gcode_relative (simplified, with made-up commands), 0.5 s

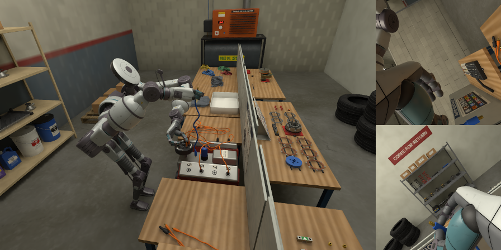R 746 -436 740, 47 81 -34, 87 -50 0, 0, tips 25 43 133, 27 71 135, 8 55 79. L 641 -444 419, 75 -65 -12, 65 76 0, 41, tips 22 -27 153, 33 -88 155, 9 -89 154. Base. Camera 889 -1418 1148, -18 84 -52, 98 18 -4

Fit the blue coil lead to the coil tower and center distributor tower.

T2 G91 G1 X57.8 Y-8.7 Z-34.1 A0.4 B0.2 C-12.0 S39.7
T2 M100 (thumb) -0.8 0.5 0.0
T2 M100 (middle) -0.1 1.0 0.0
